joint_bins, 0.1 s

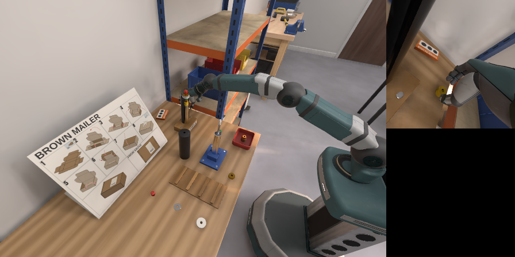R joints 13 65 41 31 -5, 849 -174 822, 9 -7 -99, 98 -17 10, 38, tips 15 21 124, 24 73 125, 6 73 125. Torso joints 486. Base. Camera 526 598 1440, 24 -68 -70, -93 -36 3

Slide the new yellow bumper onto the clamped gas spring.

128 128 128 128 128 101 128 128 128 128 128 128 128 128 128 128 128 128 128
